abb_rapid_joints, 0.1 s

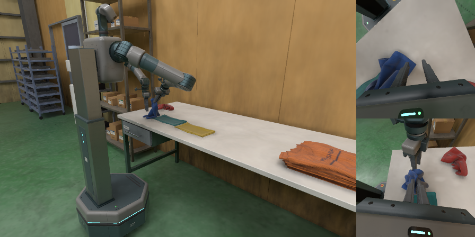R joints 53 46 -82 122 -107 46 -12, 450 -32 955, 0 68 -73, 98 -13 -12, 9. L joints 82 27 -123 115 64 -60 71, 456 115 855, 0 -2 -100, 44 90 -2, 44. Torso joints 853. Base. Camera -644 -1475 1356, 66 69 -30, 72 -69 -1
T_ROB_R: MoveAbsJ [53.3,45.8,-81.9,121.5,-106.9,46.5,-11.5], vmax, fine, tool0;
T_ROB_R: g_MoveTo 8.7;
T_ROB_L: MoveAbsJ [81.6,26.7,-123.5,114.8,64.5,-59.7,71.5], vmax, fine, tool0;
T_ROB_L: g_MoveTo 44.3;
Set_torso [853.2];
Set_base [0.0,0.0,0.0];

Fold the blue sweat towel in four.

T_ROB_R: MoveAbsJ [52.5,47.0,-81.8,121.1,-105.4,44.9,-14.0], vmax, fine, tool0;
T_ROB_R: g_MoveTo 4.8;
T_ROB_L: MoveAbsJ [80.5,23.3,-122.4,112.7,65.3,-61.4,74.0], vmax, fine, tool0;
T_ROB_L: g_MoveTo 49.0;
